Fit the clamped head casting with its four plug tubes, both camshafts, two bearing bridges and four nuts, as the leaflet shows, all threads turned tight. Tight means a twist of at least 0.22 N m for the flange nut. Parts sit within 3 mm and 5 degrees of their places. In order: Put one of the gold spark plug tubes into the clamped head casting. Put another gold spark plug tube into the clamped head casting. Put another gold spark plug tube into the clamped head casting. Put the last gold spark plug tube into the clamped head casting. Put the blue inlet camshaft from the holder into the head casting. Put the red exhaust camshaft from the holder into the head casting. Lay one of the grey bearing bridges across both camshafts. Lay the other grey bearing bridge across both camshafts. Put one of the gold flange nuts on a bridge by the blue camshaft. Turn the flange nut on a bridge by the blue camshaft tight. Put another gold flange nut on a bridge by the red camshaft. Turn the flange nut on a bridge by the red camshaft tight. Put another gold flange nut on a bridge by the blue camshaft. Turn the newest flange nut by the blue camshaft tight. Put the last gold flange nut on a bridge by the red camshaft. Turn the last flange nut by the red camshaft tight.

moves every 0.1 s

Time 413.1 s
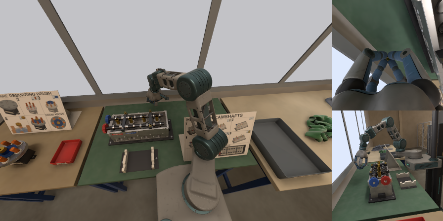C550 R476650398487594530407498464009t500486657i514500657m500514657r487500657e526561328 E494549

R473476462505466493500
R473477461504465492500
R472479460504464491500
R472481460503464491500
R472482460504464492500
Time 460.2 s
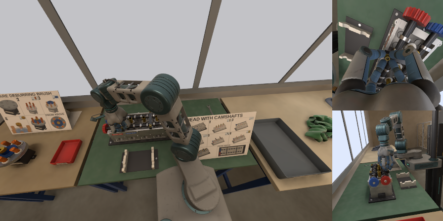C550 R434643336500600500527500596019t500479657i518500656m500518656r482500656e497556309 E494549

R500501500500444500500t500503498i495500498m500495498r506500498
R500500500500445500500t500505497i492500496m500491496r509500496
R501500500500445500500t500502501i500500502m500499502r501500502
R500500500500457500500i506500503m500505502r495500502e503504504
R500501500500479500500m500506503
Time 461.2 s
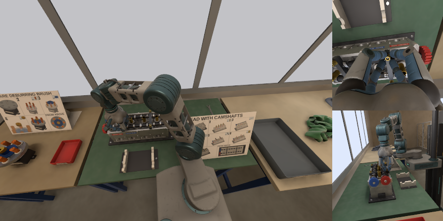C550 R434643337500600500431500572015t500485657i520500657m500518657r481500657e499558311 E494549

R500500500500507500500t500521486i467500479m500467478r532500479
R500500500500528500500t500526482i464500473m500463472r536500473
R500499500500547500500i469500476r532500476
R500500500500555500500t500524484i470500478r531500477
R500504501500556500500t500518488m500471477
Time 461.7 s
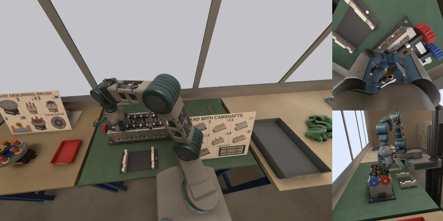C550 R434642337500600500494500600000t500491653i507500651m500509653r491500651e498557310 E494549

R500504501500556500500
R500504501500556500500t500496505i513500507m500504505r489500506
R500504500500556500500t500497504
R500505500500549500500t500499503m500502504
R501505500499529500500t500502498i498500500m500496498r502500500
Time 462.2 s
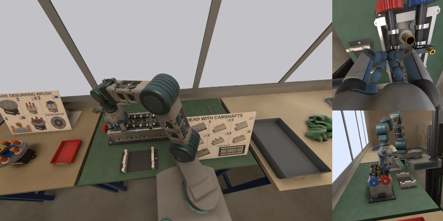C550 R434643337500600500575500566009t500486658i518500657m500515658r483500656e497556309 E494549

Rt500504496i493500497m500493495
Rt500507496i489500496m500488493r510500496
Rt500508497m500488494r508500497
Rt500506498i495500498m500492496r505500498
Rt500501499i499500499m500498499r501500499
Rt500498500i502500500m500502500r498500500
Rt500496500i504500500m500504500r496500500
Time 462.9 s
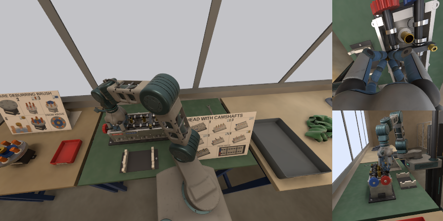C550 R434643337500600500580501560012t500485657i516500656m500516657r484500656e497556309 E494549

Rt500496500i505500500m500504500r496500500
hold
Rt500497500i501500500m500504500r499500500
Rt500497500i501500501r499500501
Ri501500501r499500501
Ri502500501r498500501
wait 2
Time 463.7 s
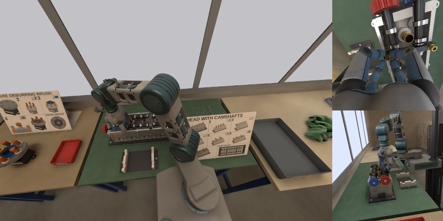C550 R434643337500600500580501560023t500479657i521500657m500522657r479500657e497556309 E494549

R500499500500477500500
R500498499500453500500
R500499499500445500500
R500500500500444500500
R500500500500444500500
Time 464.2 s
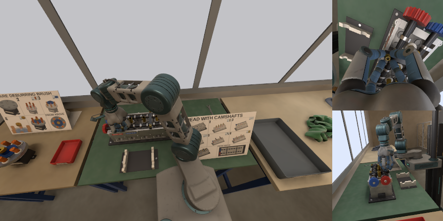C550 R434643336500600500516500599023t500479657i521500657m500522657r479500657e498557310 E494549

R500500500500444500500
R501501500500444500500
R500501500500448500500t500504500i496500500m500495500r504500500
R500500500500468500500
R500499500500489500500t500504500r504500500
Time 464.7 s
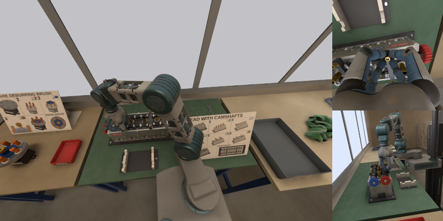C550 R434643336500600500432500574018t500482657i519500657m500519657r481500657e498557311 E494549

Rt500505500i496500500m500495500r504500500
Ri496500500m500495500r504500500
Rt500505500i496500500m500495500r504500500
Rt500499499i496500500m500500499r502500500
Rt500501499i499500500m500497499r501500500
Rt500512494i485500492m500481490r517500491
Rt500522487i471500479m500467478r531500479
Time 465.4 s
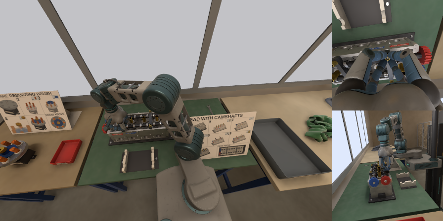C550 R434643336500600500431500573010t500486657i514500657m500515658r485500658e498557311 E494549

Rt500529481i461500468m500458466r540500467
Rt500527481r539500468
Rt500526482i464500471m500459467
hold
Rt500526483
R500500500500504500500
R500500500500523500500
R500500500500544500500e501500501
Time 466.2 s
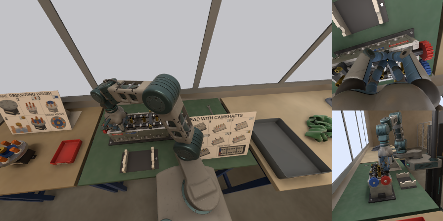C550 R434643336500600500451500587007t500488656i512500656m500514657r487500657e498557310 E494549

R501500500500554500500
R501500500500556500500
R501501500500556500500
R501505500500556499500t500520486i470500475m500466472r533500473
R501506500500556499500i469500474m500465471
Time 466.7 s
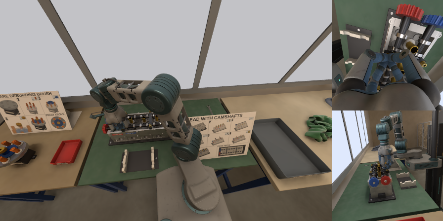C550 R434642337500600500541500591000t500492654i507500653m500509655r491500654e498556310 E494549

R501506500500552500500t500493504i508500504m500500502r494500503
R501506499499533500500
Rm500498501
Rt500502499i496500498m500493496r506500497
Ri493500497m500494497
Rm500495497
R499502499t500504498
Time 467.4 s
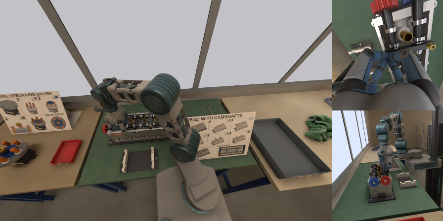C550 R434642337500600500580500560004t500487657i512500656m500510657r488500656e497556309 E494549

R499500499t500503498i497500498m500496498r504500498
Rt500501500i499500500m500499500r501500500
Rt500498500i502500500m500501500r498500500
Rt500495501i504500501m500503500r496500500
Rt500494501i506500501m500505500r494500500
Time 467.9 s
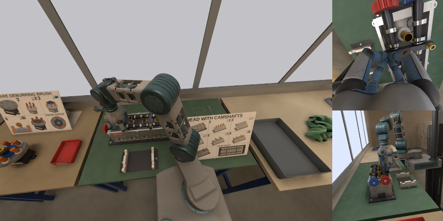C550 R434642336500600500580500560009t500485657i513500656m500512657r485500656e497556309 E494549

Rt500493501i511500501m500512500r493500501
R500500500t500494500i510500501m500513500r494500501
Rt500496500i505500501m500509500r495500501
Rm500502500
hold
hold
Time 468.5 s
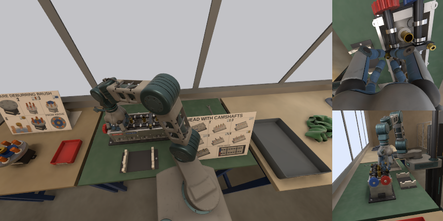C550 R434642336500600500580500560026t500478657i522500657m500523657r478500658e497556309 E494549

hold
R500489500
R499480501501498500500t500494500i507500500m500506500r494500500
R493481504503486501500t500492500i508500500m500508500r492500500
R486487507505472502500
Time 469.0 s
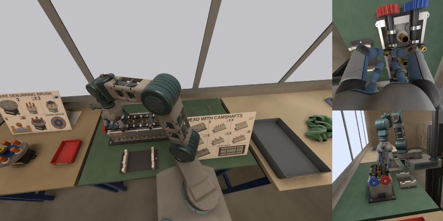C550 R432635338498600502570499571037t500472657i528500657m500528657r472500658e498555308 E494549

R481493511505465502500i504500500
R478497513506463501500
R476499514506461499500
R475499514506460498500
R475500514505461497500
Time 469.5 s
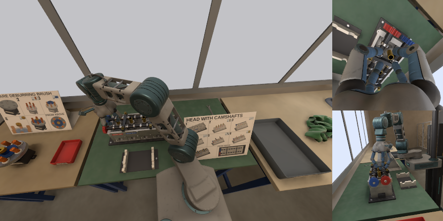C550 R420634345495599509506491599042t500470657i530500658m500531657r470500658e489559309 E494549

R475501515505461497500
R474501515505461496500
R475502514505461495500
R479503512505466494500
R483503510504471494500
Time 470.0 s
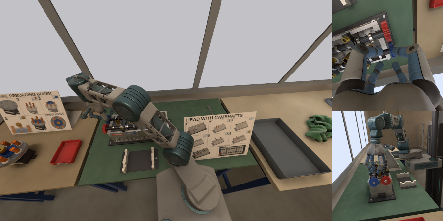C550 R407634352496599513440487579042t500470657i530500658m500531657r470500658e473567310 E494549

R487503507503478495500
R492504505503484496500
R495505503502489497500
R498504501501493498500
R500502501501496499500
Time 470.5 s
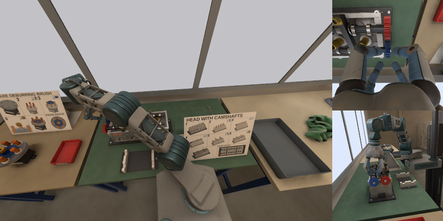C550 R403637354498599515422489562042t500470657i530500658m500531657r470500658e464572308 E494549

R500500500
hold
hold
hold
hold
R500510502
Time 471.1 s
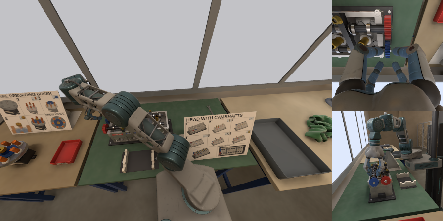C550 R403636354498599516422489561042t500470657i530500658m500531657r470500658e464572308 E494549

R500519503
R500521504
R499517503t500503500i497500500m500497500r503500500
R500512502t500503499i495500498m500496499r506500498
R500508501t500502500i497500500m500497500r503500500
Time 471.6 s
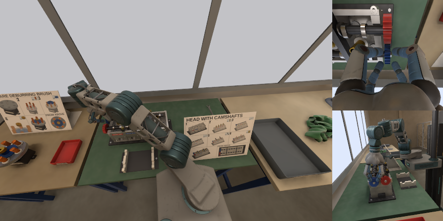C550 R403646356498599516422489561038t500472657i528500657m500529657r472500657e466574311 E494549

R501504501t500502499i495500498m500496498r505500498
Rt500499501i501500501m500501501r499500501
Rt500503499i496500498m500495498r505500498
Rt500503501i498500501m500498501r503500501
Ri497500501m500497501
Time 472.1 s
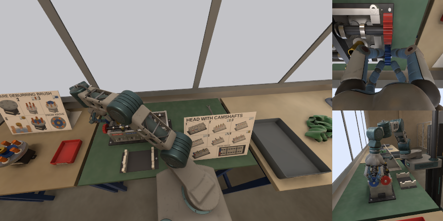C550 R403647356498599516422489562031t500475657i524500656m500525656r477500657e466574311 E494549

Rt500503501m500498501r502500501
R500500500t500505500i502500500m500497500r498500500
Rt500505500i502500500m500495500r498500500
Rt500501499i498500499m500499499r502500499
Rt500504497i491500497m500493497r509500497
Rt500507496i485500495m500488494r514500495
Rt500510495i484500493m500485493r515500493
Rt500509496i486500494r514500494
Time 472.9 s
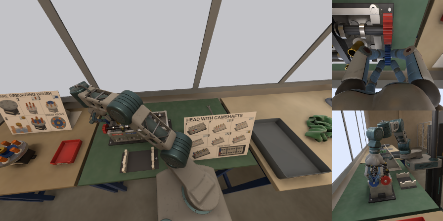C550 R403647356498599516422489562023t500479656i521500657m500522657r479500657e466574311 E494549

hold
hold
R500500498505500501500
R500500497510500501500
R500500496512500501500
R500501496512500501500
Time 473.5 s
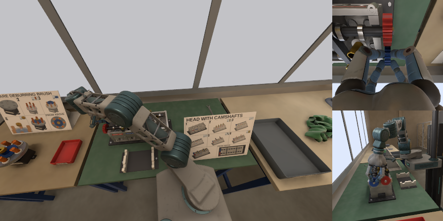C550 R403647355496596529422479559023t500479656i521500657m500521656r479500657e467571307 E494549

hold
R500500499503500500500t500506498i490500496m500490496r510500496
Rt500502500i497500499m500497499r503500499
Rt500499500i501500500m500501500r499500500
Rt500497500i503500500m500503500r497500500
Rt500496500i504500500m500504500r496500500
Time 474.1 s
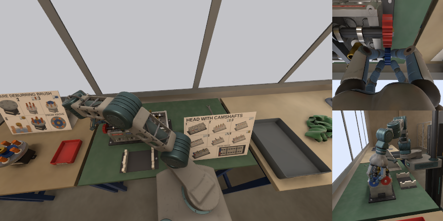C550 R403647355496594533422476558028t500477657i524500657m500524657r477500657e467570304 E494549

hold
Rt500498500
Ri502500500r498500500
Rt500499500m500501500r498500500
Rt500499500
hold
Rt500499500
hold
Rt500499500
hold
R501498499t500499500
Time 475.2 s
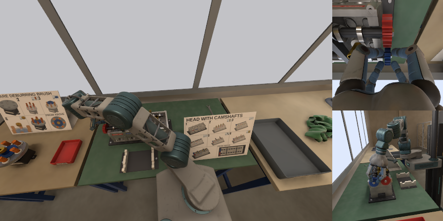C550 R403647355496594533422476558034t500473657i527500657m500527657r473500657e467570304 E494549

R501491497
R501482492t500497500i503500500m500503500r497500500
R502476482499500500500
R503474473498501499500
R504482469497500499500t500499501m500502500
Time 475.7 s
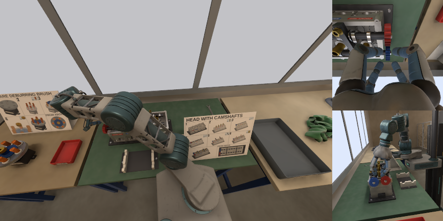C550 R404637346496595532422477559040t500470657i530500657m500529657r470500657e469566300 E494549

R503493470497500499500
R504499475497501499500
R502501480
R501503487499500500500
R501503493
